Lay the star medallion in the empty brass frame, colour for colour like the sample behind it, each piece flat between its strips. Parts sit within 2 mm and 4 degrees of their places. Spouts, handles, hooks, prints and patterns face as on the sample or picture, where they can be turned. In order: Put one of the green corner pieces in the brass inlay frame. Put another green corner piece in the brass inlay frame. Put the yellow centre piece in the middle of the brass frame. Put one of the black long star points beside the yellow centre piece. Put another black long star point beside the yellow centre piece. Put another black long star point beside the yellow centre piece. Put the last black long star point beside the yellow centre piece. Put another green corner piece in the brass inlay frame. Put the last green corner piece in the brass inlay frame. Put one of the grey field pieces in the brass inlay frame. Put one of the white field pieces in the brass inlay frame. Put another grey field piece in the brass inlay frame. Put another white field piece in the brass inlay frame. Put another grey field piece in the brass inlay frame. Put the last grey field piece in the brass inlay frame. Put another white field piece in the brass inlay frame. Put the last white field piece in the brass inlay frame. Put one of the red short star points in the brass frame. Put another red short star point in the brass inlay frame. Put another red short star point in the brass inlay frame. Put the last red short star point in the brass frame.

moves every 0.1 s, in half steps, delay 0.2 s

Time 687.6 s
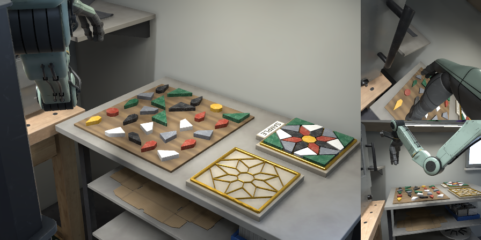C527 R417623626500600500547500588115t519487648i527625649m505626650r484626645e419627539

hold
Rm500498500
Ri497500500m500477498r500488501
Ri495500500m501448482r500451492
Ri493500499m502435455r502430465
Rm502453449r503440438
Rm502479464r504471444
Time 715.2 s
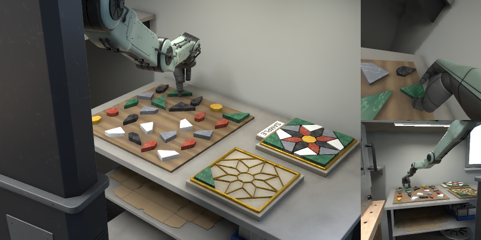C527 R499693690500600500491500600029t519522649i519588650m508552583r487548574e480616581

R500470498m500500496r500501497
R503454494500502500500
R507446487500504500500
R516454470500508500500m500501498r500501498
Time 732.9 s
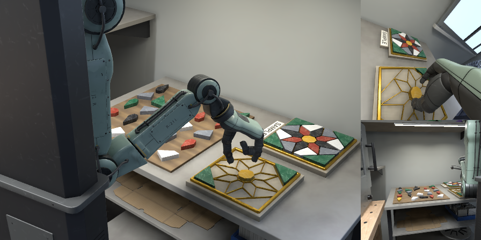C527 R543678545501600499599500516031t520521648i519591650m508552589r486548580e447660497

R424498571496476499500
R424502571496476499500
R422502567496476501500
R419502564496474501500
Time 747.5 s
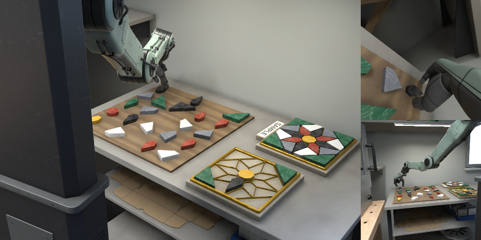C527 R480688695529594518447500585028t519523649i519589650m508552589r486548580e468624578

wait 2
R498514498t500504500i500497500
R496526497t500505500i500496500
R496528497t500505500i500496500
R500518500t500504500i500496500
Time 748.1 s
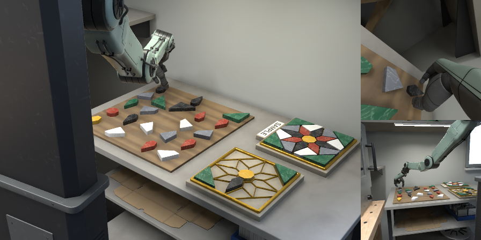C527 R479691695529594518447500585023t519527649i520587650m508552589r486548580e467624578

R500510500t500504500i500496500
Rt500504500i500496500
Rt500504500i500496500
Rt500505500i501496500
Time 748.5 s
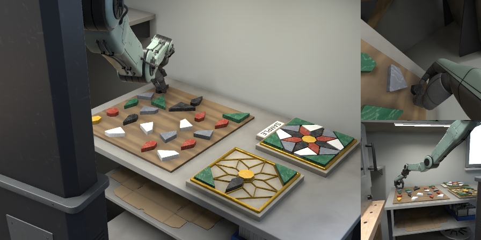C527 R480693695529594518447500585017t520531649i520583650m508552589r486548580e467623578

Rt500501500i500499500
Rt500504499i500496499m500500499r500500499
Rt501508498i501492498m500500496r500500496
Rt501510497i501490498
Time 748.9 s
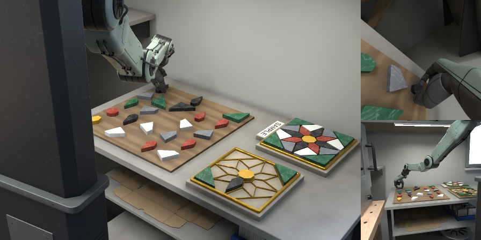C527 R479693695529594518447500585016t519532649i520582650m508553589r486548580e467624578

Rm500500496r500500496
Rt500510498i501490498m500500496r500500497
R500498500t501510498m500500496r500500497
R500486500m500500496r500501497
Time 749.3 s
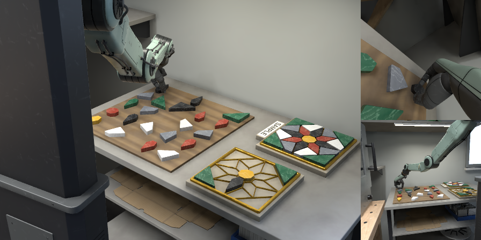C527 R479693695529594518447500585014t520533648i520581650m508553584r486548575e467624578

R500470498m500500496r500501497
R503454494
R507446487m500500497r500501497
R516450466
